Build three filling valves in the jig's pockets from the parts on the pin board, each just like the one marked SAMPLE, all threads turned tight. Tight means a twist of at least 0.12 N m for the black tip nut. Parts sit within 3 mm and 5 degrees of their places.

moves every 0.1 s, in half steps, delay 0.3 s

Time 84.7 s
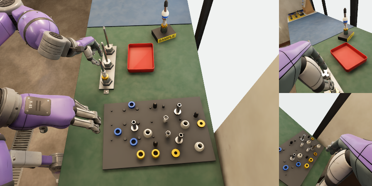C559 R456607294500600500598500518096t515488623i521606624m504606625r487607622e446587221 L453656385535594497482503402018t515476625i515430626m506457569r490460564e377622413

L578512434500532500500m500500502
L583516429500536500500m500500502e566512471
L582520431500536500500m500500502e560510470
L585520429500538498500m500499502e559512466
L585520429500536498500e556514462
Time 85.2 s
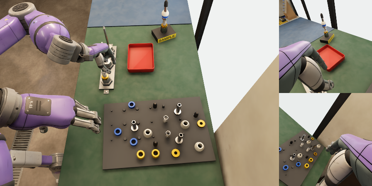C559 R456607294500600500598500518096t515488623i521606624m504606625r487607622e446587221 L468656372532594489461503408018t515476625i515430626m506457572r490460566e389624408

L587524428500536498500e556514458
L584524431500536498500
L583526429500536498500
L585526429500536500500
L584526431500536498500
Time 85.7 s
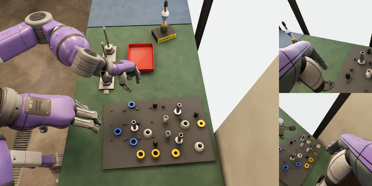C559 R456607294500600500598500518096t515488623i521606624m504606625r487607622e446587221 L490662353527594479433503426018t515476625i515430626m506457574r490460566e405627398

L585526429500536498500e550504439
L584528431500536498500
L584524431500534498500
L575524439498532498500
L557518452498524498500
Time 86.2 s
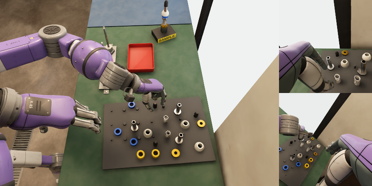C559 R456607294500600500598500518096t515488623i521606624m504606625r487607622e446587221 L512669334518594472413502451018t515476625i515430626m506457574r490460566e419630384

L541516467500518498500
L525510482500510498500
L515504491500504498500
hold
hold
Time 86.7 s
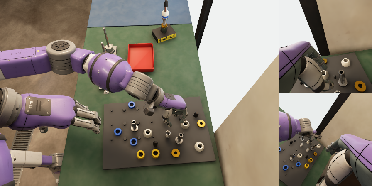C559 R456607294500600500598500518096t515488623i521606624m504606625r487607622e446587221 L527674321511594468404502473018t515476625i515430626m506457574r490460566e430631365

L500500500500500500500
hold
hold
L504510487
L508520474
L510534466
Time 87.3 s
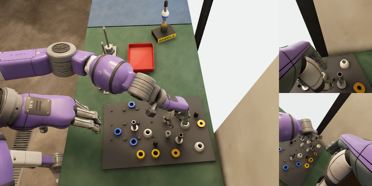C559 R456607294500600500598500518096t515488623i521606624m504606625r487607622e446587221 L528674320511594467403503474018t515476625i515430626m506457574r490460566e431631362

L510540466
L506546477
L505544491
L502538500
L500528500
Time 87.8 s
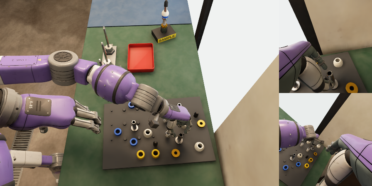C559 R456607294500600500598500518096t515488623i521606624m504606625r487607622e446587221 L531682313511594467403502474018t515476625i515430626m506457574r490460566e433634354

L500514500
hold
hold
Lt500497500i500506500
Lt500494500i500508500
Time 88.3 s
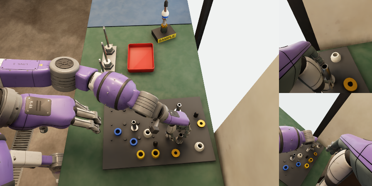C559 R456607294500600500598500518096t515488623i521606624m504606625r487607622e446587221 L531688313511594467403503474018t515476625i515430626m506457574r490460566e432637351

Li501508500
Lt500495500i501508499
Lt500495500i501508500
Lt500495500i501507500
Lt500499499i500503499
Lt500495498i501506497
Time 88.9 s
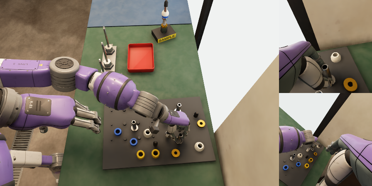C559 R456607294500600500598500518096t515488623i521606624m504606625r487607622e446587221 L531688313511594467404503474007t515470625i516440626m506457574r490460566e432637351

Lt501490497i502510496m500500497r500500497
Lt501487496i502512496
Lm500500497r500500497
L500498500m500500497r500500497
L500492500m500500497
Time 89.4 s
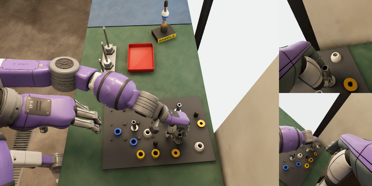C559 R456607294500600500598500518096t515488623i521606624m504606625r487607622e446587221 L531689313511594467404503474004t515469624i516443626m506456572r490460564e432637351

L500476500m500500497r500500497e503482508
L500458500
L495452505500502500500m500500497r500499497
L486454515500504500500
L469448534500510500500
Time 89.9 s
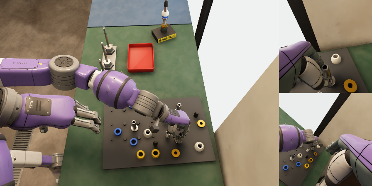C559 R456607294500600500598500518096t515488623i521606624m504606625r487607622e446587221 L531684313511594468404503474004t515468624i516442626m506456568r490460559e433634353

L454442552500514500500m500500497r500499498
L440440567500518500500
L433442572500522502500e452480601
L430446577498524502500t502489497m500499499r499499500e444476599
L428450579498524502500
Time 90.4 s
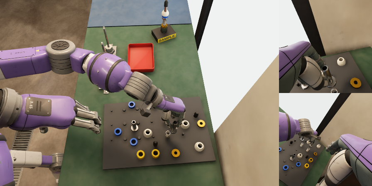C559 R456607294500600500598500518096t515488623i521606624m504606625r487607622e446587221 L524672321510594467402503481004t515468624i516442626m507456564r490458556e429631366

L427454581500524500500
L426460579500524500500
L425464582498524502500
L423464584498524502500
L425468582500524502500
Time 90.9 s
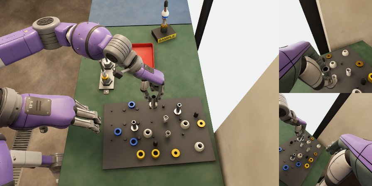C559 R456607294500600500598500518096t515488623i521606624m504606625r487607622e446587221 L505659341503594466400504501004t515468624i516442626m507455563r489457556e415626390

L425470584500524502500
L425474582498524502500
L423474586498526500500e429482536
L423478586500526500500
L423480584500524502500
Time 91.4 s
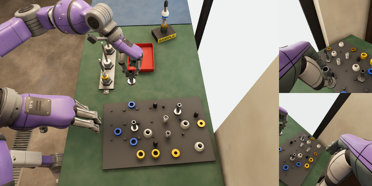C559 R456607294500600500598500518096t515488623i521606624m504606625r487607622e446587221 L485650362495594466402503522004t515468624i516442626m507455563r489457556e397624405

L425484582500524502500
L431488574498522500500
L446492562498518500500
L463498543500512502500
L478500524500508502500
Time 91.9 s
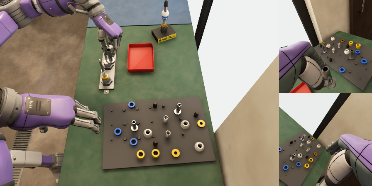C559 R456607294500600500598500518096t515488623i521606624m504606625r487607622e446587221 L465645384488594468409503542004t515468624i516442626m507455563r489457556e380621412

L490500512
L497500505
hold
hold
hold
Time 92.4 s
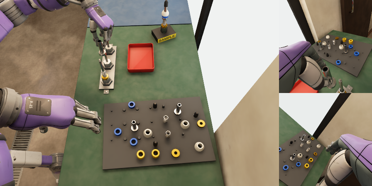C559 R456607294500600500598500518096t515488623i521606624m504606625r487607622e446587221 L457645392485594469413503550004t515468624i516442626m507455563r489457556e374620414

L497500492
L493500483
L490498475
L489496471
L490498475
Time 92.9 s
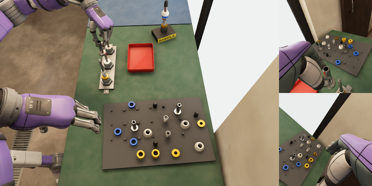C559 R456607294500600500598500518096t515488623i521606624m504606625r487607622e446587221 L457645391485594469413503550004t515468624i516442626m507455563r489457556e374620414

L493500483
L497506492
L499514496
L500520500
L500520500
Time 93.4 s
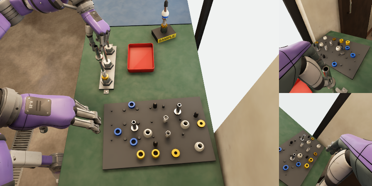C559 R456607294500600500598500518096t515488623i521606624m504606625r487607622e446587221 L454644385485594469413503550004t515468624i516442626m507455563r489457556e371619414

L500522500
L500528500
L500542500
L500554500
L500558500
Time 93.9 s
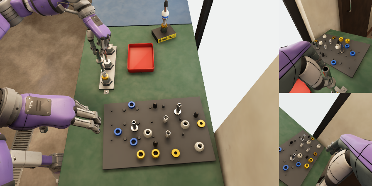C559 R456607294500600500598500518096t515488623i521606624m504606625r487607622e446587221 L454650385485594469413503550004t515468624i516442626m507455563r489457556e370620414

L500552500
L500538500
L500524500
L500514500
hold
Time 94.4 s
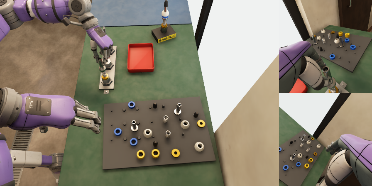C559 R456607294500600500598500518096t515488623i521606624m504606625r487607622e446587221 L454663385485594469413503550004t515468624i516442626m507455563r489457556e369623414

hold
hold
Lt501492498i501509497
Lt500497499i500503499
Lt500501500i500499500
L500498498t500501500
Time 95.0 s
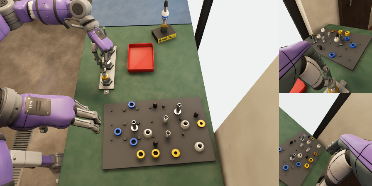C559 R456607294500600500598500518096t515488623i521606624m504606625r487607622e446587221 L454665385485594469413503549004t515468624i516443626m507455563r489457556e368624414

L500488498t500501500i500498500e502488502
L502476500t500502500i500497500
L500480502t500505500i499493500m500500502r500501501
L500494500t500510500i499490500m500500504r500501505
Lt500507500m500501504r501503506
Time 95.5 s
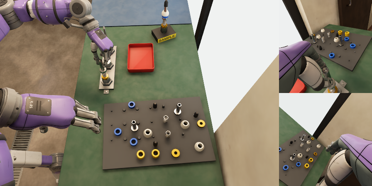C559 R456607294500600500598500518096t515488623i521606624m504606625r487607622e446587221 L454664385485594469413503550008t515471624i516441626m507455563r489457556e368623414

Lt500502500m500501507r501502507
Lt500498500m500500502r500500504
Lt500501501i500494501m500500501r500499502
Lt500513502i500483501m500500501
Lt500526501i500472500r500500501
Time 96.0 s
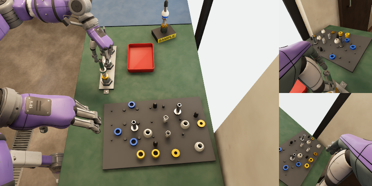C559 R456607294500600500598500518096t515488623i521606624m504606625r487607622e446587221 L454662385485594469413503550020t515478624i515430626m507456569r490460563e369622414

Lt500530498i500472497m499500505
Lt500522496i500482496r500501502
Lt500511497m500500503
hold
hold
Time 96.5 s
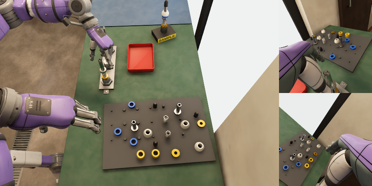C559 R456607294500600500598500518096t515488623i521606624m504606625r487607622e446587221 L454662385485594469413503550062t515505625i515400625m506456573r490459565e369622414

hold
L510484488500496500500t500494501i500501500
L522468474500492500500t500488501i500506500
L542464450500484500500t500485500i500510500
L559468431500476502500t500487495
L571478417500472502500t500488489i500509491
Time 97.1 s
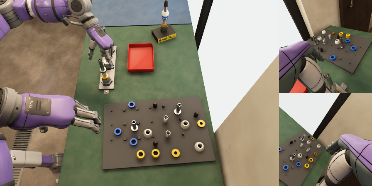C559 R456607294500600500598500518096t515488623i521606624m504606625r487607622e446587221 L456660383486594468412503548065t515509624i515402626m506456574r490460566e369622414

L573490415500472500500t501488484i501511484
L573502415498472500500t501490487i501510483
L573512415498470500500t500495493i500504492
L573520415498470500500t500497498i501503497
L573526415500470500500t500498499i501503498r500500499e574510459
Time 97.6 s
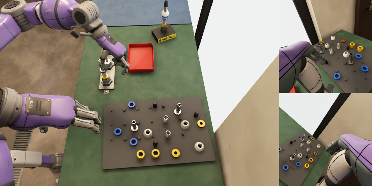C559 R456607294500600500598500518096t515488623i521606624m504606625r487607622e446587221 L472654364492594466404501528033t516486611i516420614m506456574r490460566e382624411

L571532417500470500500t500493499i501508497m500500498r500500497e573510453
L571536419500470498500t500499500i500501500m499500500r500499500
L571544417498472500500t500501500r500500501
L570548419498472500500m500500501
L566552422500472500500
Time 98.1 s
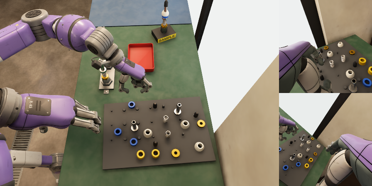C559 R456607294500600500598500518096t515488623i521606624m504606625r487607622e446587221 L494661340501593464400501499022t516479606i517428607m506456573r490460565e406628398

L564556424500472500500
L565560426500472500500e556524409
L563562428500474500500e550522402
L559566431500476500500e543524397
L552566438500478500500e532524399
